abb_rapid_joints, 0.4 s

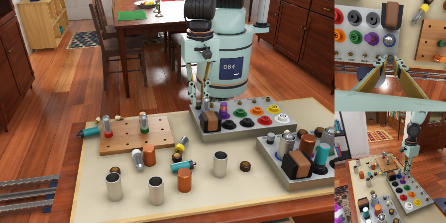R joints 29 36 131 0 13 154, 526 -273 94, 0 0 -100, -5 -100 0, 20. Torso joints 154. Base. Camera 1454 -517 617, -85 11 -52, 15 99 -3
MoveAbsJ [28.9,36.0,131.3,0.1,12.7,153.7], vmax, fine, tool0;
g_MoveTo 20.4;
Set_torso [153.7];
Set_base [0.0,0.0,0.0];

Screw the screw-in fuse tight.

MoveAbsJ [28.8,36.1,131.4,0.2,12.4,169.1], vmax, fine, tool0;
g_MoveTo 14.7;
Set_base [0.0,-0.1,0.0];
